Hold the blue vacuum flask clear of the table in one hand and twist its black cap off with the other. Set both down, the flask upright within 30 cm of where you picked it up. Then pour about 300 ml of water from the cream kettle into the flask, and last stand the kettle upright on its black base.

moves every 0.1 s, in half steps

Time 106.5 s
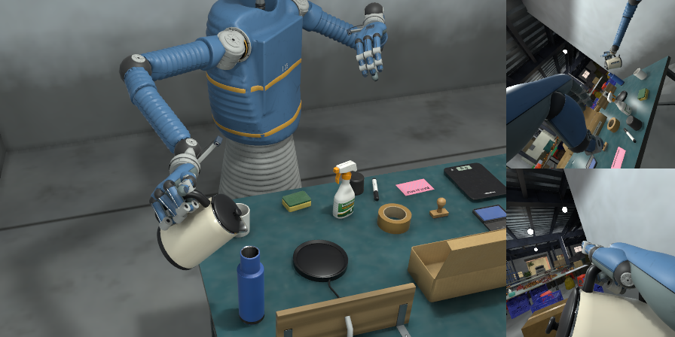C534 R460731526544546423438453436000t606652627i539563606m509568586r478577600e395692690 L611731762515578440541551576095t526486698i537365700m507365700r478364694e639760907

R528468501509500530500i501501496
R520474501508500524500
R513478504507500517500
Ri500500497r500500498
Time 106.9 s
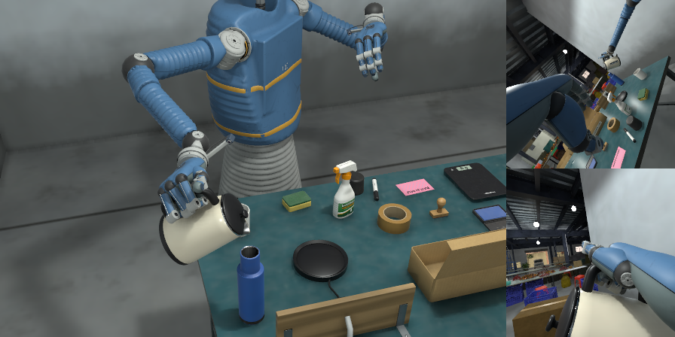C534 R465728525537554424446446435000t606652627i539563604m509568586r478577600e397690688 L611731762515578440541551576095t526486698i537365700m507365700r478364694e639760907

Ri500500497
hold
R497490506505500505500i500500497
R497490506507500505500i500500497r500500498
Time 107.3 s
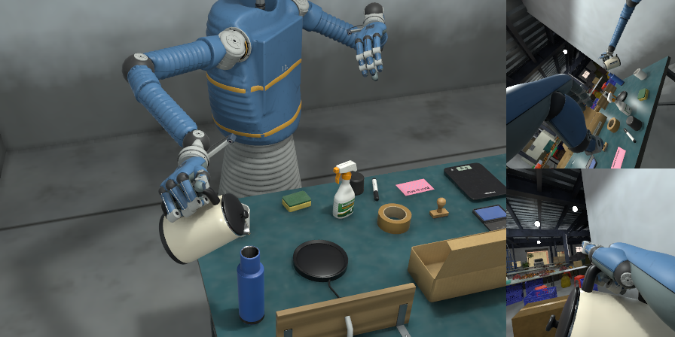C534 R465728525537554424446446435000t606652627i539562602m509568586r478577599e397690688 L611731762515578440541551576095t526486698i537365700m507365700r478364694e639760907

hold
R497490508507500505500i501500497
hold
Ri500500497r500500498
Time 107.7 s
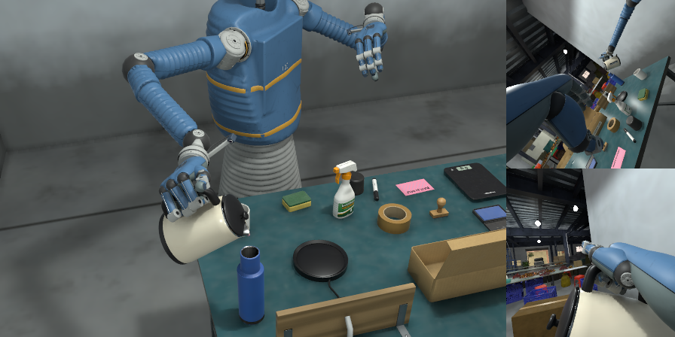C534 R465728525536555425447446435000t606652627i540561600m509568586r478576599e397690688 L611731762515578440541551576095t526486698i537365700m507365700r478364694e639760907

Ri500500497
R497492506
Ri500501497
R495494507507500505500r500500498
